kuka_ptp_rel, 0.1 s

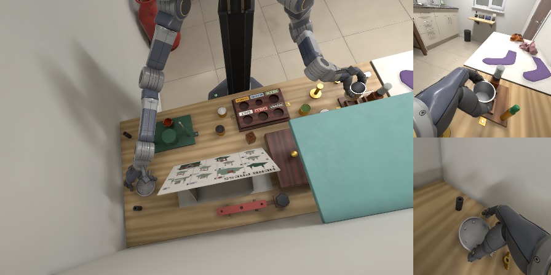R joints 27 57 -50 37 7 -59 82, 701 -399 41, 24 10 -97, 41 -91 0, 96, tips 15 -12 123, 24 106 124, 7 106 125, -10 40 66, -21 39 59. L joints -47 -23 60 119 -36 -102 137, 270 501 120, 43 54 -72, 79 -62 0, 50, tips 16 -15 124, 24 -79 125, 6 -81 125, -10 -43 55, -22 -42 51. Torso joints 609. Base. Camera 777 54 999, -30 -17 -94, -8 98 -16

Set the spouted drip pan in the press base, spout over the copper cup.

R: PTP_REL {A1 -0.85, A2 0.12, A3 0.09, A4 -1.83, A5 -0.15, A6 1.26, A7 0.45}
L: GRIP(35.5)
